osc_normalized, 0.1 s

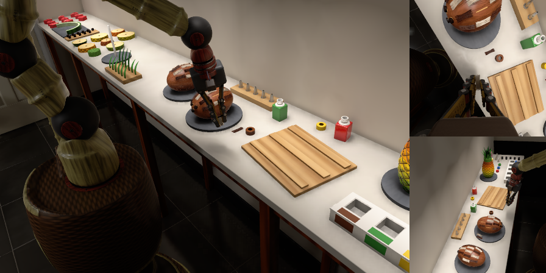R 426 -106 973, 17 3 -98, 94 -29 15, 11. Base. Camera 40 -921 1510, 31 77 -55, 89 -44 -11

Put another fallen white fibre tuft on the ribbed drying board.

[0.096, -0.090, -0.062, -0.019, 0.057, 0.078, 0.87, 0.000, 0.000, 0.000]
